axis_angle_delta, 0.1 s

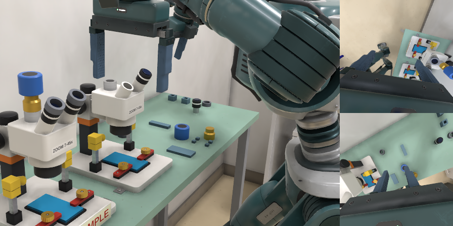R 345 -249 249, 25 -16 -96, -54 -84 0, 43. L 329 366 351, 1 -1 -100, 94 -35 1, 110. Base. Camera 175 1018 541, 12 -93 -35, -99 -15 4

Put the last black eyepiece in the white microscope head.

right position: -1.1 -4.3 -2.9; rotation: 0.24 0.19 -0.95 8.9
left position: 0.0 0.0 0.0; rotation: 1.00 0.07 0.03 0.1
